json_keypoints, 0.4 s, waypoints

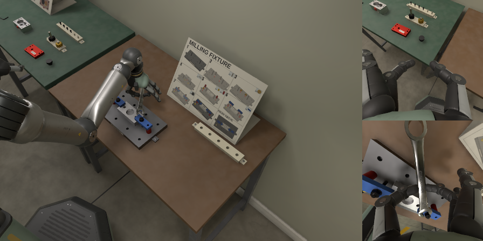R 611 -263 86, 3 -6 -100, 41 -91 6, 11, tips 0 -17 129, 23 78 145, 0 12 132, -23 78 145. L 459 289 175, 75 14 -64, 18 -98 -1, 30, tips 0 24 145, 23 -101 131, 0 -23 146, -23 -100 132. Base. Camera -146 -821 1158, 53 26 -81, 43 -90 0
{"right": {"points": [607.4, -256.3, 205.7, 604.1, -249.1, 85.0, 616.9, -277.1, 86.9], "thumb": [0.0, -16.6, 129.1], "index": [23.0, 77.7, 145.2], "middle": [0.0, 11.9, 132.0], "ring": [-23.0, 78.0, 144.9]}, "left": {"points": [368.8, 272.1, 252.0, 463.7, 264.8, 174.7, 454.8, 313.9, 175.3], "thumb": [0.0, 24.3, 144.9], "index": [23.0, -100.9, 130.7], "middle": [0.0, -23.3, 146.4], "ring": [-23.0, -99.6, 131.9]}, "base": [0.0, 0.0, 0.000]}

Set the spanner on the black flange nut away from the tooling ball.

{"right": {"points": [601.2, -251.3, 200.9, 603.4, -256.3, 80.6, 611.6, -274.4, 83.2], "thumb": [0.0, -9.3, 125.7], "index": [23.0, 77.3, 145.4], "middle": [0.0, -2.9, 122.1], "ring": [-23.0, 78.0, 145.0]}, "left": {"points": [369.0, 272.1, 251.9, 463.9, 264.8, 174.6, 455.0, 314.0, 175.2], "thumb": [0.0, 24.4, 144.8], "index": [23.0, -103.2, 128.5], "middle": [0.0, -22.9, 146.3], "ring": [-23.0, -103.7, 127.9]}, "base": [-0.2, -0.1, 0.000]}
